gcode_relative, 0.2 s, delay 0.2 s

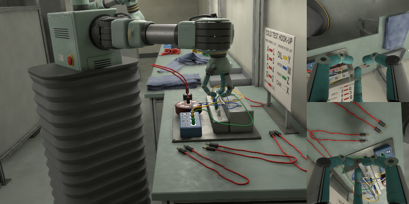R 358 -388 210, 2 0 -100, 6 100 0, 22, tips 0 -20 133, 16 9 133, -16 10 133. L 475 289 380, 26 5 -97, 33 94 13, 25, tips 0 21 133, 18 -11 133, -18 -10 132. Base. Camera -497 -1197 561, 54 79 -29, 81 -58 -8

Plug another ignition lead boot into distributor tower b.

T1 G91 G1 X-1.5 Y-1.1 Z-50.9 A0.0 B0.0 C0.0 S22.3
T2 G91 G1 X0.0 Y0.0 Z0.0 A0.0 B0.0 C0.0 S25.6
